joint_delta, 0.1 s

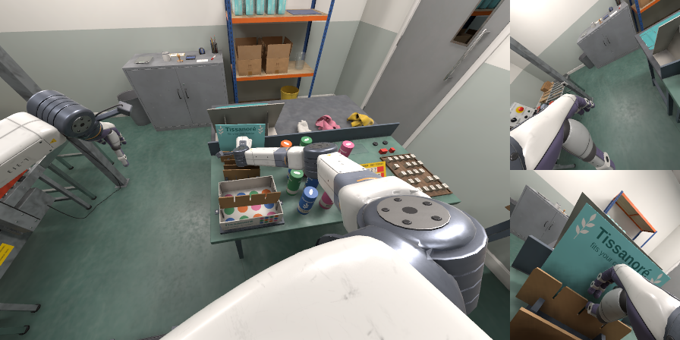R joints 55 34 -82 62 -4 -55 101, 737 -347 104, 39 -23 -89, 77 -45 45, 12, tips 15 33 125, 24 61 126, 7 61 126, -10 40 66, -22 39 59. L joints 87 28 -83 81 -124 74 -124, 692 108 350, 0 0 -100, -100 0 0, 96, tips 15 12 123, 21 -106 124, 4 -106 125, -13 -107 122, -28 -104 102. Torso joints 827. Base. Camera 116 -41 735, 55 -35 -76, -53 -85 0

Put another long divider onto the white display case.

R485481501463478519520501t500500500r500499499l500500500 B500500500
